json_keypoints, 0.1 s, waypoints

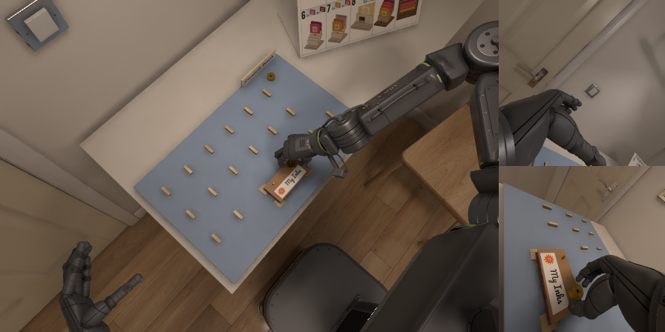R 441 -133 54, -2 -2 -100, 80 60 -3, 32, tips 12 17 104, 21 62 106, 4 62 105, -8 35 49, -18 34 44. L 505 290 340, 25 -97 1, -97 -25 1, 81, tips 13 10 103, 18 -89 104, 3 -89 105, -11 -90 102, -24 -88 86. Camera 342 179 868, 20 -26 -94, -74 -67 3
{"right": {"points": [443.1, -130.5, 173.7, 420.1, -148.4, 54.5, 461.5, -117.1, 53.1], "thumb": [12.1, 17.1, 104.5], "index": [20.8, 61.7, 105.6], "middle": [4.4, 61.6, 105.4], "ring": [-8.0, 35.0, 49.1], "little": [-18.4, 34.3, 44.3]}, "left": {"points": [474.6, 405.8, 339.4, 456.4, 277.0, 340.7, 553.7, 302.5, 340.1], "thumb": [12.6, 10.3, 103.3], "index": [17.8, -89.0, 104.3], "middle": [3.3, -89.5, 105.3], "ring": [-10.6, -90.1, 102.1], "little": [-23.6, -87.9, 85.8]}}

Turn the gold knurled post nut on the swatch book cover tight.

{"right": {"points": [445.0, -130.5, 176.0, 436.2, -156.4, 56.2, 453.6, -106.2, 55.9], "thumb": [12.1, 16.0, 104.5], "index": [20.9, 62.7, 105.5], "middle": [5.4, 62.2, 105.4], "ring": [-8.0, 34.4, 53.4], "little": [-18.4, 33.2, 47.3]}, "left": {"points": [475.2, 406.3, 338.8, 457.1, 277.4, 340.1, 554.4, 303.0, 339.7]}}
